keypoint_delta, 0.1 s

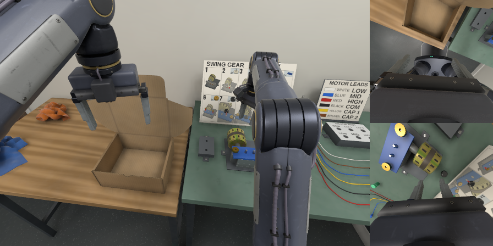R 250 411 522, 1 100 0, -58 0 82, 42. L -147 235 291, 0 100 0, 98 0 18, 110. Base. Camera 535, 0 64 77, 100 0 0

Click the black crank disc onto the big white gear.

R493508520517500518484500482 L500500500 B500500500
